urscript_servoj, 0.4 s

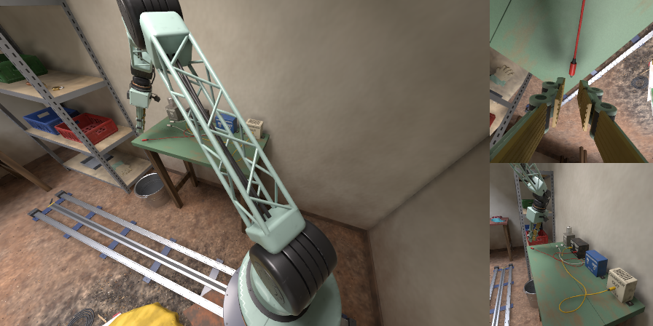R joints 11 51 69 27 53 -81, 1052 -67 96, 23 32 -92, -82 58 0, 24. Torso joints 36. Base. Camera 34 149 628, 47 -53 -70, -75 -66 0
servoj([0.1856, 0.8817, 1.2121, 0.4722, 0.9213, -1.4053])
rq_move(221)
set_torso([0.036])
set_base([0.000, 0.000, 0.0000])

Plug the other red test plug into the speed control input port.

servoj([0.1851, 0.9172, 1.2435, 0.4974, 0.8604, -1.4412])
set_base([0.000, 0.000, -0.0001])
